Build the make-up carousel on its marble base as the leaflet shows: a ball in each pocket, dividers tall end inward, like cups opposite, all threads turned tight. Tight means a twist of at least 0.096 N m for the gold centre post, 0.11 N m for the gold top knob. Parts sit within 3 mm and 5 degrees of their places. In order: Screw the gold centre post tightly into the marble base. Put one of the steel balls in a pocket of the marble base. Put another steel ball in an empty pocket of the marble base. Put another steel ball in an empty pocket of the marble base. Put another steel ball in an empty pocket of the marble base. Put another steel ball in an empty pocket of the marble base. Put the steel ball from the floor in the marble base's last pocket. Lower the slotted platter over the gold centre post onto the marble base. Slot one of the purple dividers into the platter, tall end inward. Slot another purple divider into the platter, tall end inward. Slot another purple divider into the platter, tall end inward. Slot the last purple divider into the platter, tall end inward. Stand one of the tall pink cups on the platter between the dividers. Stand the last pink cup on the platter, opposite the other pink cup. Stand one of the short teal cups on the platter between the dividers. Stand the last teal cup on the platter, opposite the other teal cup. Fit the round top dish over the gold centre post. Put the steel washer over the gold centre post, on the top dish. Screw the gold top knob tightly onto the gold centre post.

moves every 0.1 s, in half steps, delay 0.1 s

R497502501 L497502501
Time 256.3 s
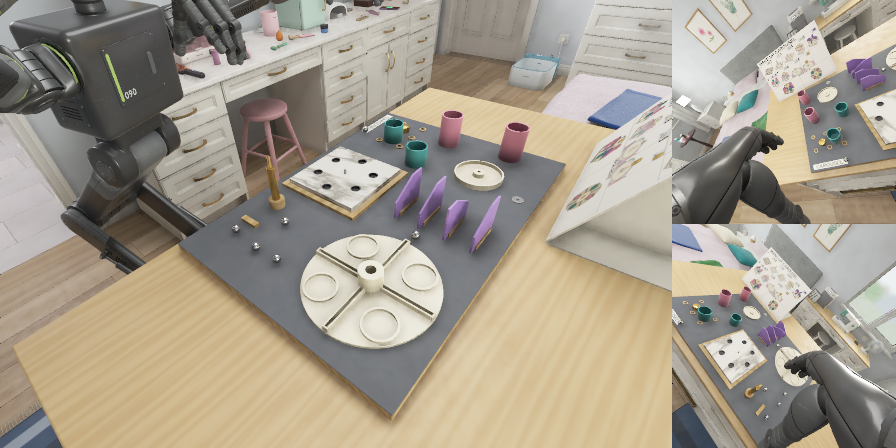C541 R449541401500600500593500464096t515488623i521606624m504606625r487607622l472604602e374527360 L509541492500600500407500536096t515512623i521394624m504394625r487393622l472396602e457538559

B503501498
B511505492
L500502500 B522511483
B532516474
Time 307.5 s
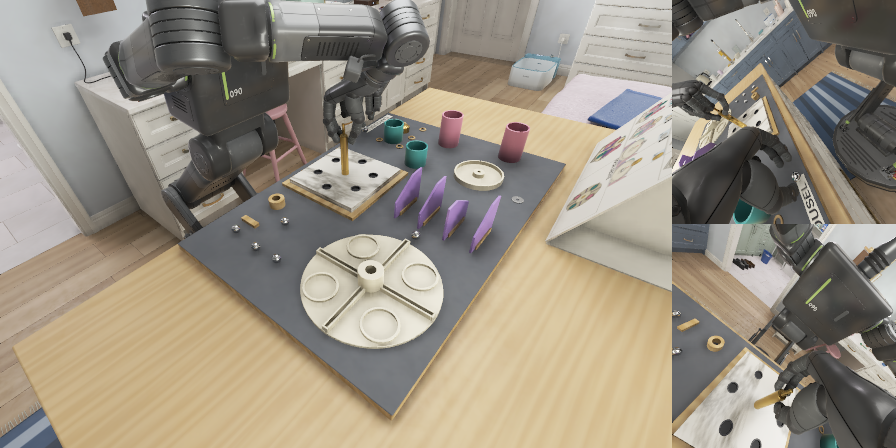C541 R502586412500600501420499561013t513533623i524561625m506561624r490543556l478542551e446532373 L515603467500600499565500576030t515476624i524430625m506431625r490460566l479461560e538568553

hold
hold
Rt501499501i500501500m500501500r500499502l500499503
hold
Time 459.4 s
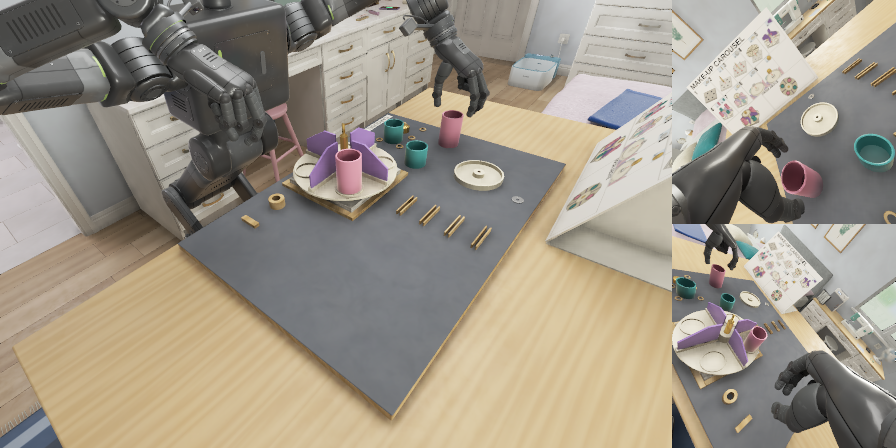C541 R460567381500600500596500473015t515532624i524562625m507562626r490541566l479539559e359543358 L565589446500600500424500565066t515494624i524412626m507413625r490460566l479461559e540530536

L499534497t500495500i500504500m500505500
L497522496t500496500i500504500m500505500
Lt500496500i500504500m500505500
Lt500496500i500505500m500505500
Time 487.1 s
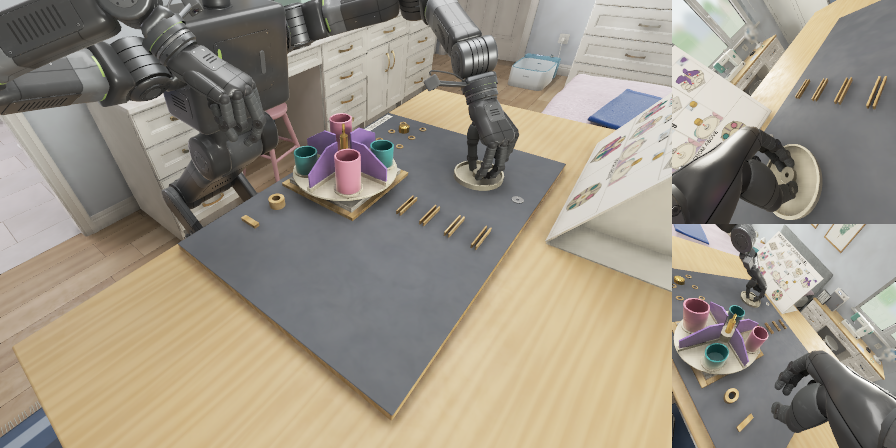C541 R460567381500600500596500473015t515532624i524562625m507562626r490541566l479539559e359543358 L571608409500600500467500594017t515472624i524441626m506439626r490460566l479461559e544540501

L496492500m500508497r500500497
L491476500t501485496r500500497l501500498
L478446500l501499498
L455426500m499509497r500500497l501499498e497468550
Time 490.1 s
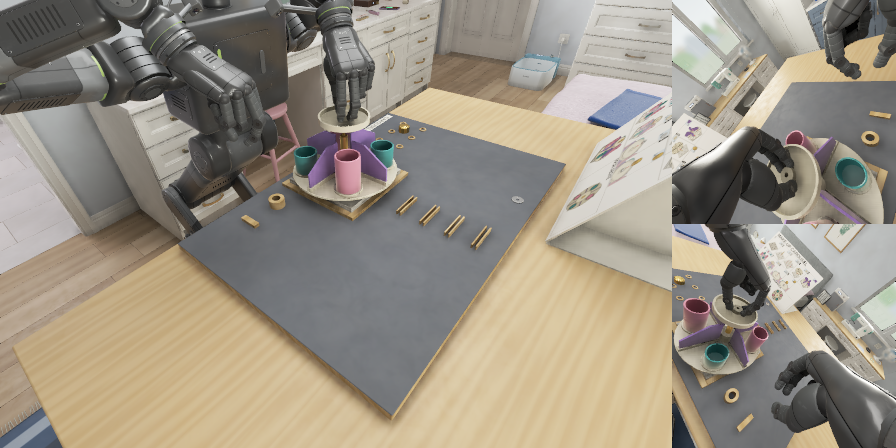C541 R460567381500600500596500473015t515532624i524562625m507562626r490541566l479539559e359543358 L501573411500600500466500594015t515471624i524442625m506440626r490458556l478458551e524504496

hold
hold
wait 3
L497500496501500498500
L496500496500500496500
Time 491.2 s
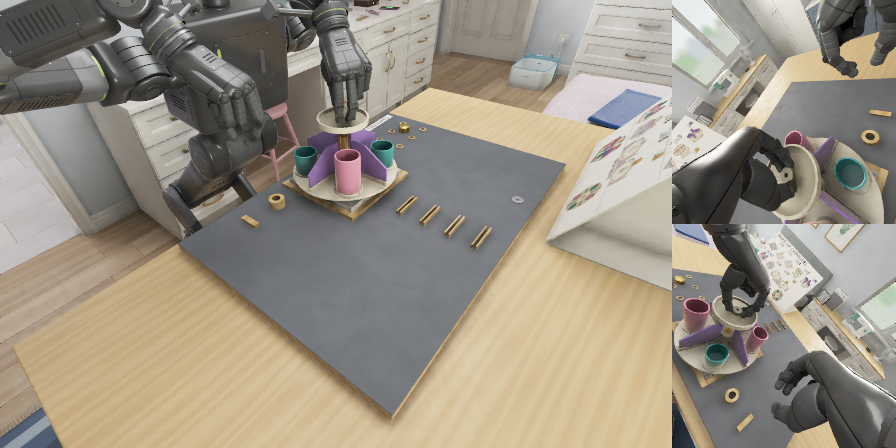C541 R460567381500600500596500473015t515532624i524562625m507562626r490541566l479539559e359543358 L500574411503600501467500594015t514471624i524442625m506440626r490457556l478458551e523503494

L499508497
L499508497
L499512497
L499514497
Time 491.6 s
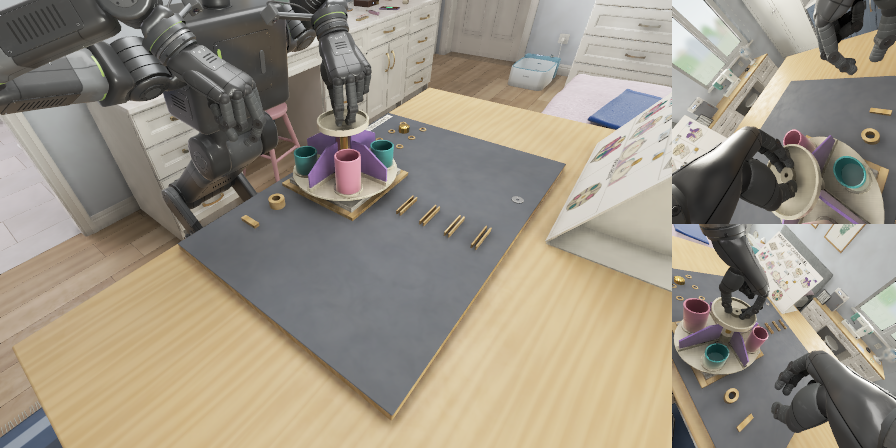C541 R460567381500600500596500473015t515532624i524562625m507562626r490541566l479539559e359543358 L500575411503600501467500594015t515471624i524442625m506440626r490457556l478458551e523503494

L499514497e524508550
L499512497
L499512497
L499514497
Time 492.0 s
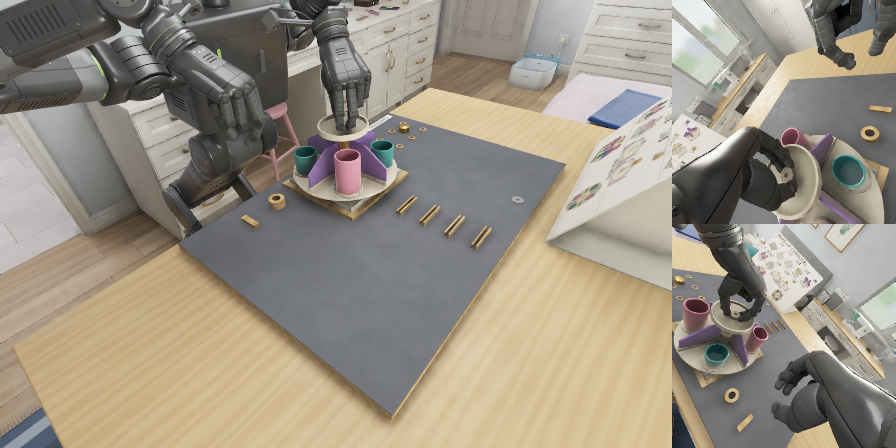C541 R460567381500600500596500473015t515532624i524562625m507562626r490541566l479539559e359542358 L500578411503600501467500594015t515471624i524442625m506440626r490457556l478458551e522504493

L499514497
L499512497
L499512497
hold
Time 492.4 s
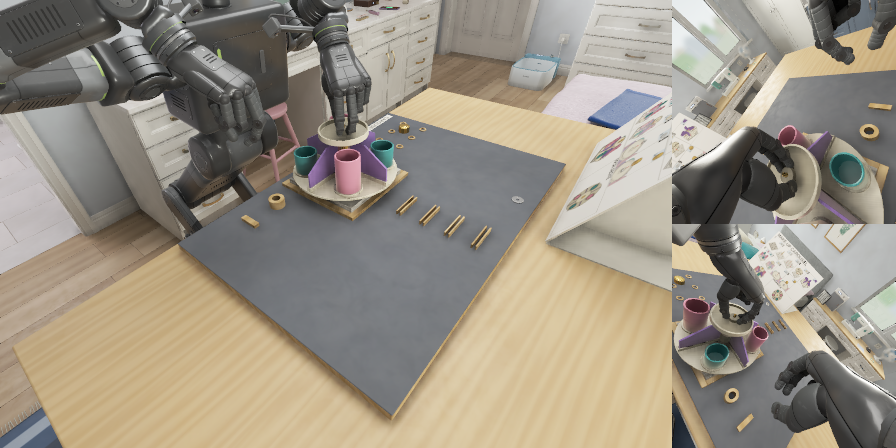C541 R460567381500600500596500473015t515532624i524562625m507562626r490541566l479539559e359542358 L500580411503600501467500594015t515471624i524442625m506440626r490457556l478458551e523505492

hold
R495502497 L496502498
hold
hold
hold
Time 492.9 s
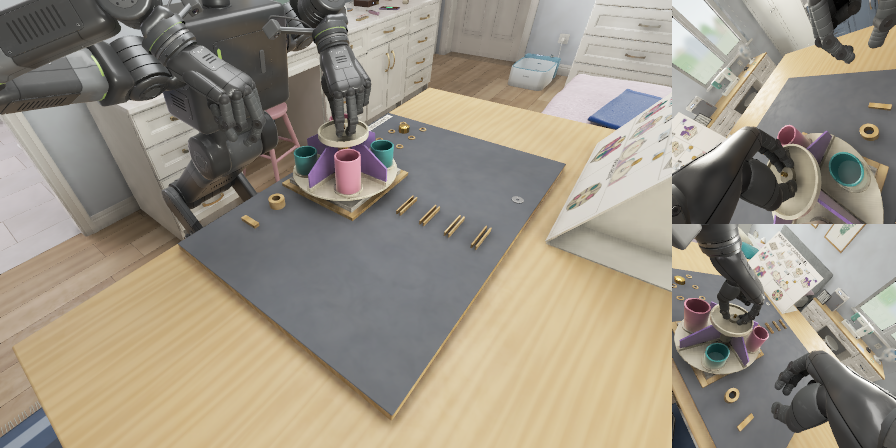C541 R460567381500600500596500473015t515532624i524562625m507562626r490541566l479539559e358543358 L500581411503600501466500594015t515471624i524442625m506440626r490457556l478458551e523505492

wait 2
L499500497t500490498i499504499m500506498
R497502496 Lt500498500i500501500m500502500
L500498496t500501500i500499500m500499500
L500496496t500501500i500499500m500499500
L502484496t500502499i500498499m500498499
L509472495t500502500i500497500m500497500
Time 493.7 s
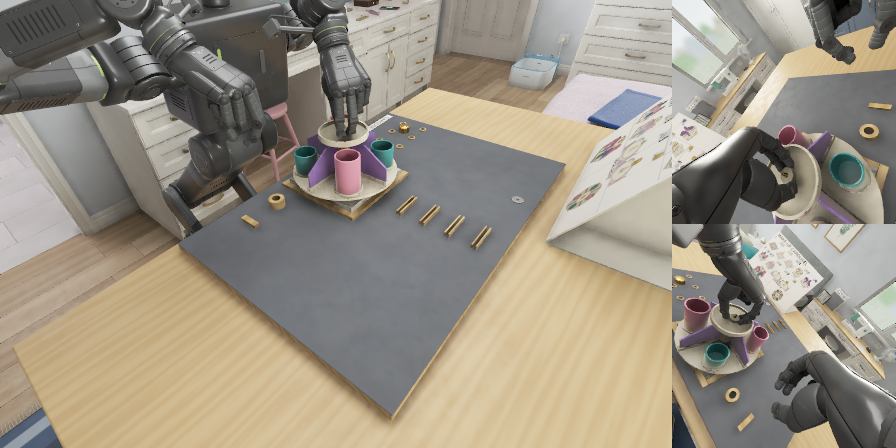C541 R460568381500600500596500473015t515532624i524562625m507562626r490541566l479539559e358543358 L500580411503600501467500594018t514473625i524441625m505438626r490457556l478458551e523505492

L539462488t500506499i500491500m500491499r500501502l500501501
L573466478t501504500i500490501r500502504l501502505
L607488468499500502500t501502500m501495499r500501503l500501503e557544570
L627516465r500501506l501502506e560558559
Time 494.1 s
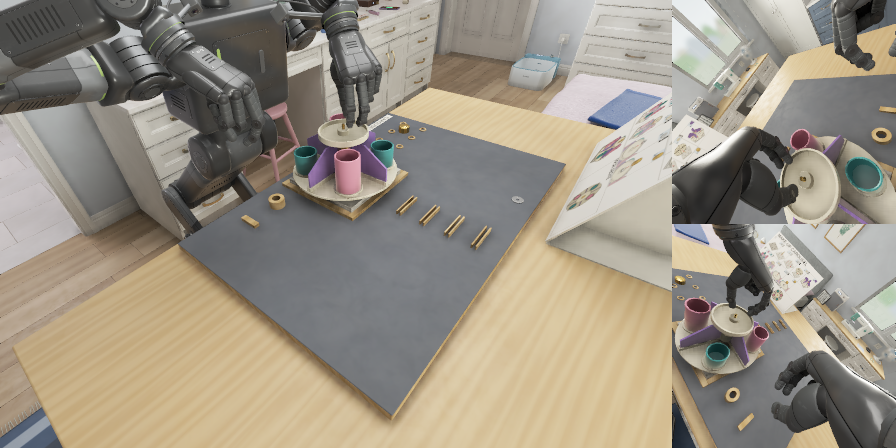C541 R459568381500600500596500473015t515532624i524562625m507562626r490541566l479539559e358543358 L505575410503600501467500594027t514477624i524435625m506433626r490458557l478458551e525506495

L635532462t500499500e561568548
L635534462500500500500r500501505e556570539
L633532461499500502500r500500502l500500502e549568531
L635532462r500500502
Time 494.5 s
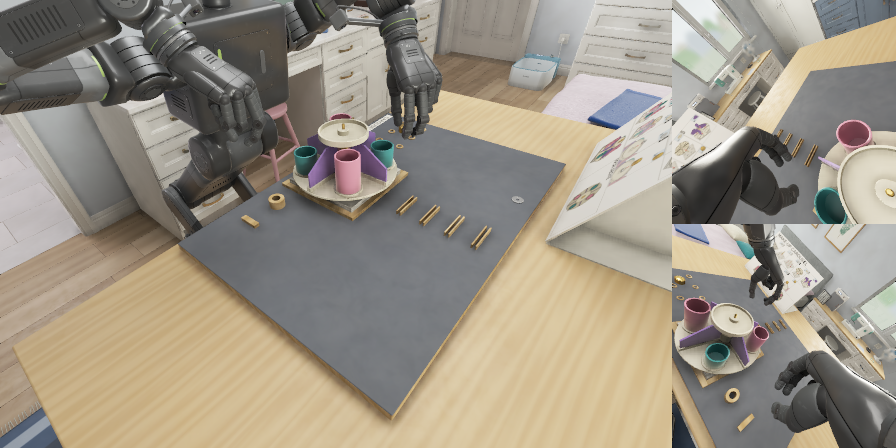C541 R460568381500600500596500473015t515532624i524562625m507562626r490541566l479539559e358543358 L533578402502600501467500594032t515477624i524430626m506430625r490459564l479461558e533516495

L632534463l500500501
L632532463
L630532464498500499500
L628532463e516580468
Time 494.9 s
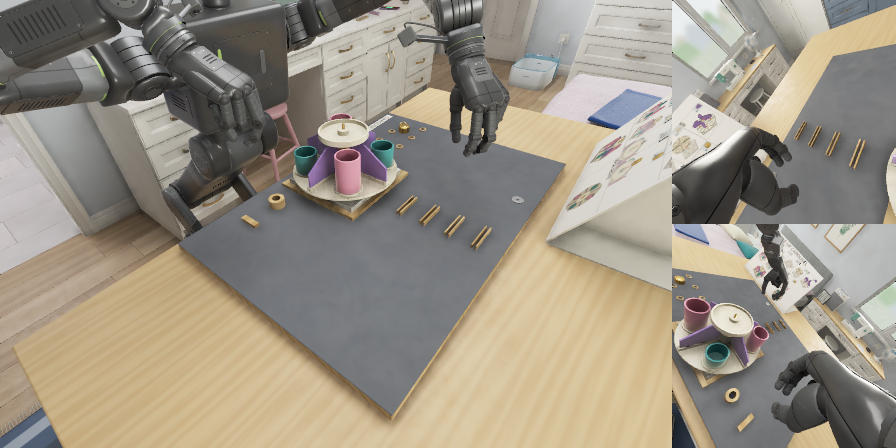C541 R460568381500600500596500473015t515532624i524562625m507562626r490541566l479539559e358543358 L559584395501600501467499594032t515477624i524430626m506430625r490460566l479461559e538529490

L610534467497500501500e504572460
L587534474
L553532484
L525528490
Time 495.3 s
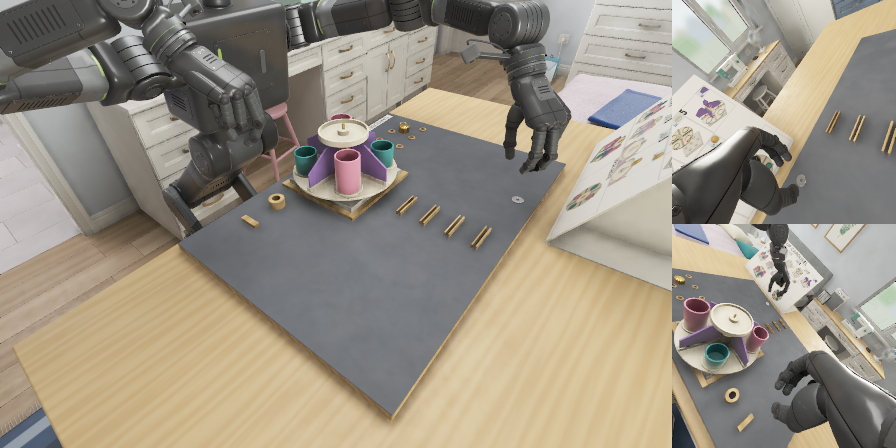C541 R460568381500600500596500473015t515532624i524562625m507562626r490541566l479539559e358543358 L582591389499600500467500594032t515477624i524430626m506430625r490459566l479461559e536542476

L507516495
hold
hold
hold
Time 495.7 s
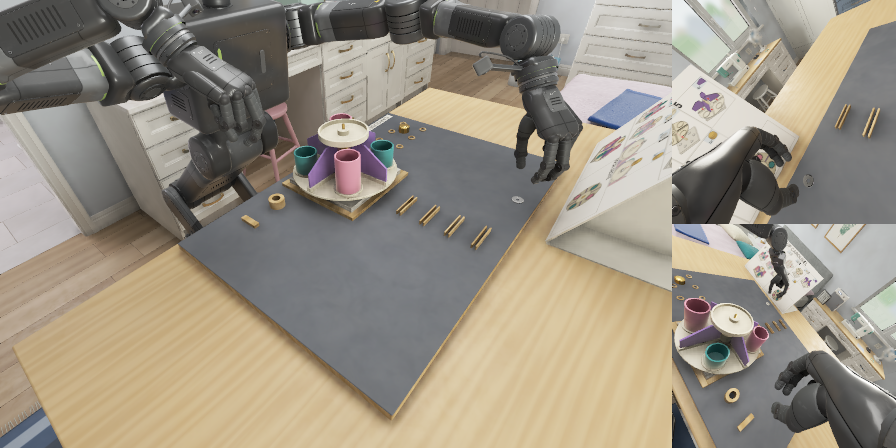C541 R460568381500600500596500473015t515532624i524562625m507562626r490541566l479539559e358543358 L586594388500600500467500594032t515477624i524430626m506430625r490459566l479461559e535546473

hold
hold
L494500499
hold
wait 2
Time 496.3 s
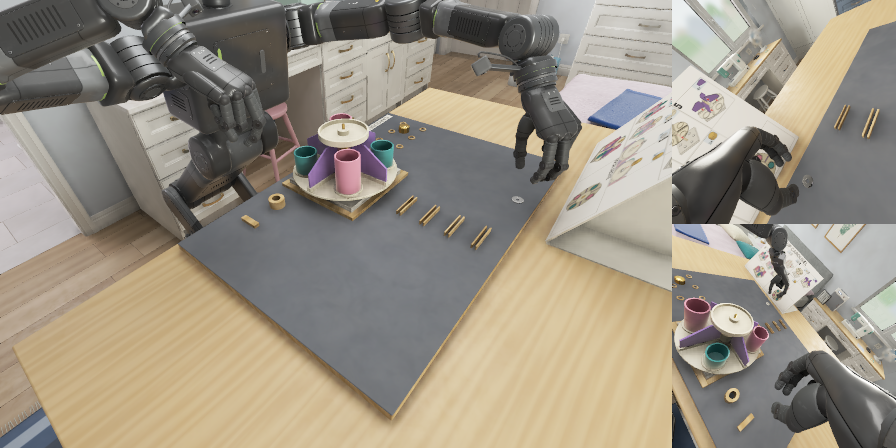C541 R460568381500600500596500473015t515532624i524562625m507562626r490541566l479539559e358543358 L586594388500600499467501594032t515477624i524430626m506430625r490459566l479461559e535546473

hold
Lt500503501i499495501m499504498
Lt500514502i497483502m499516487
Lt500526501i496472500m499525469
Lt500529499i493473498m500523460
Lt500523497i494481496m501511468
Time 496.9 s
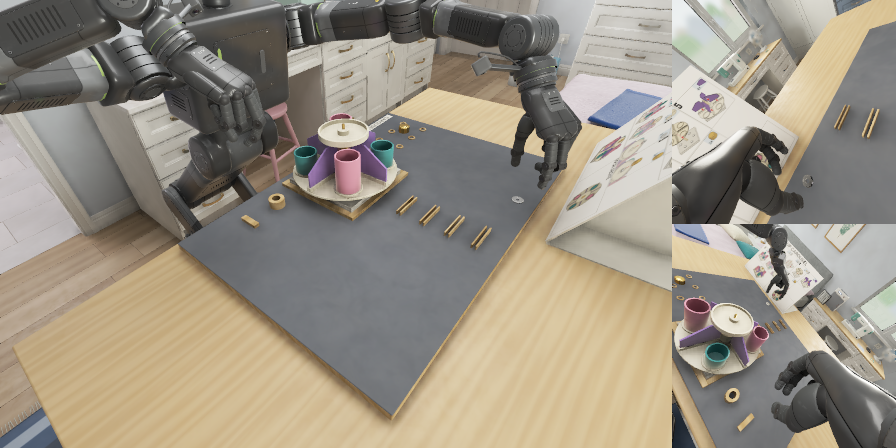C541 R460568381500600500596500473015t515532624i524562625m507562626r490541566l479539559e358543358 L586594388500600499467500594050t515495626i521408627m505451604r490460566l479461559e535546473

Lm501502480
Lm501500491
Lm500500495
Lt500498501i499502501
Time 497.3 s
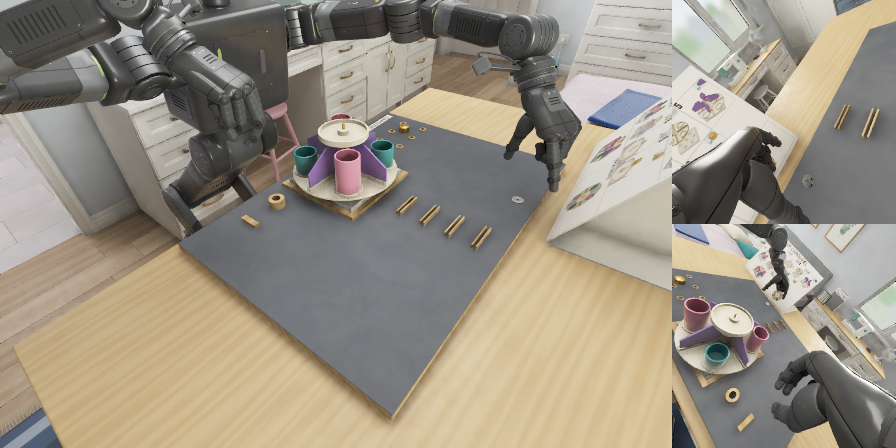C541 R460568381500600500596500473015t515532624i524562625m507562626r490541566l479539559e358543358 L586594388500600499467500594071t515512623i516395624m506457576r490459566l479461559e535546473

L496504498t500490501i499511501
L496506498t500485501i499517498m500500499
L496510498t500487501
L496512498i500511489
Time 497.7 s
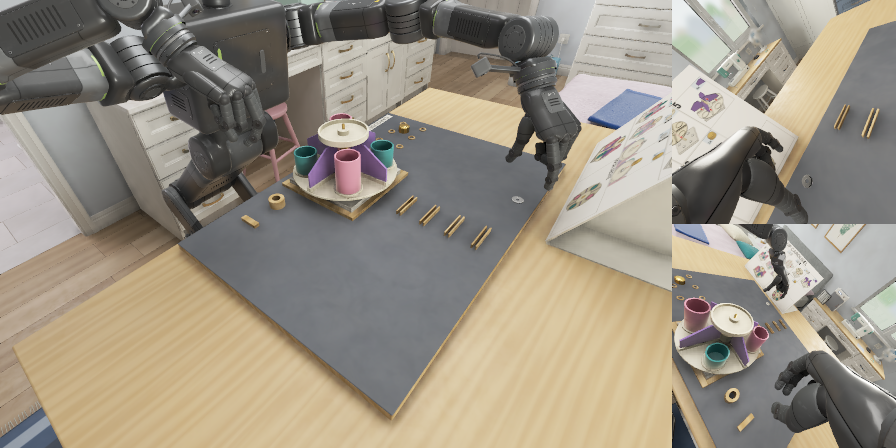C541 R460568381500600500596500473015t515532624i524562625m507562626r490541566l479539559e358543358 L585595388500600499467500594059t515505624i515406625m506457575r490459566l479461559e535546473

L496516500i501511485
L496522500t500500497i501511486
L497528501t501496494i502510493
L498532499t501491487i501503498
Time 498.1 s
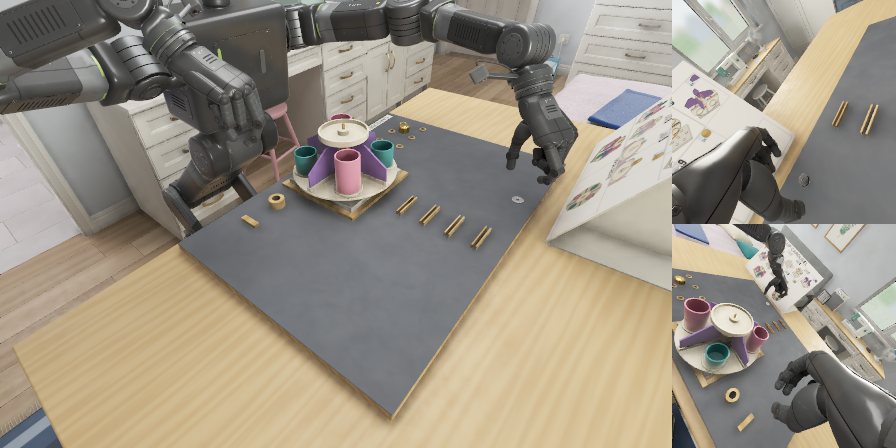C541 R460568381500600500596500473015t515532624i524562625m507562626r490541566l479539559e358543358 L585597388500600500467500594042t515496625i516422609m506457574r490459566l479461559e535548473

L496532498t501489483i501505500
L496532498t500490487i500503500
L496530498t500490493
L496528498t499500500i500502499
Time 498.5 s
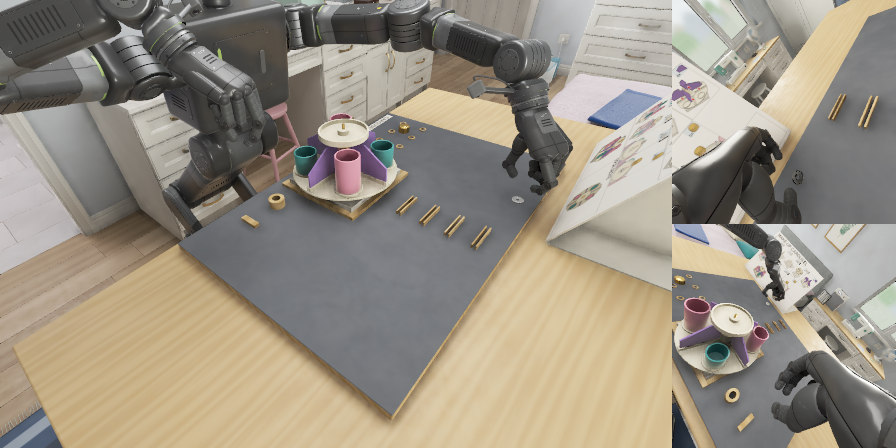C541 R460568381500600500596500473015t515532624i524562625m507562626r490541566l479539559e358543358 L585604388500600500467500594027t516484609i517428608m506457574r490459566l479461559e536551474

L496528500t500498499i501504499m500500498r500500499l500500499
L496526500t501497499i500499500m500499500r500500501l501500500
L496520498t501497499i500499501
L496516498t500497499i500501500m500500501r499500500
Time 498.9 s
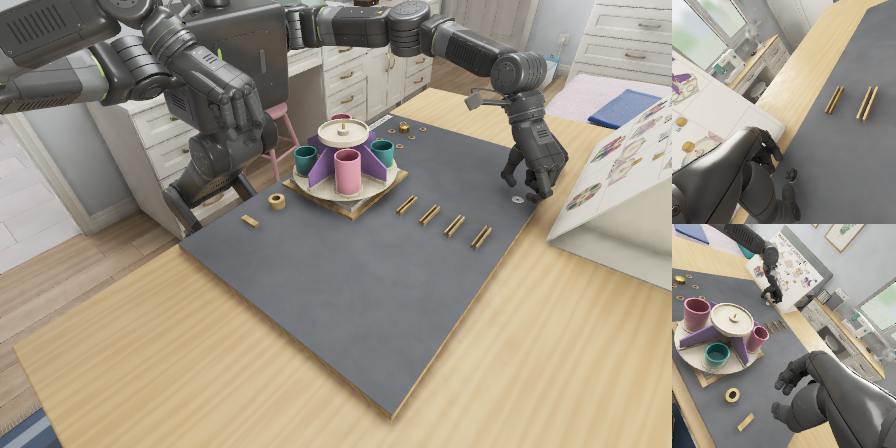C541 R460568381500600500596500473015t515532624i524562625m507562626r490541566l479539559e358543358 L585609388500600500467500594021t516480607i517432607m506457573r490460565l479461559e536554474

L496512498t500498500i500499500r499500500
L496510500
L496506500
L496504500r501500500
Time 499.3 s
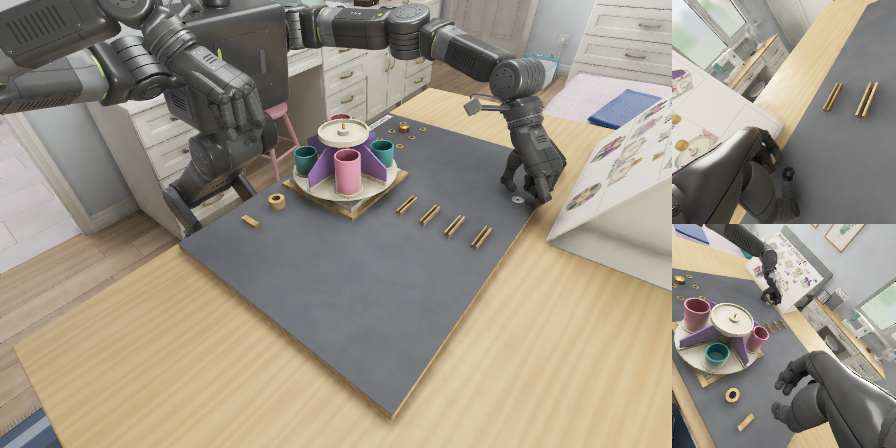C541 R460568381500600500596500473015t515532624i524562625m507562626r490541566l479539559e358543358 L585611388500600499467500594019t517477606i517429607m506456574r489460566l479461559e536555473

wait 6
L496502500
hold
hold
hold
L496506500
L496512500
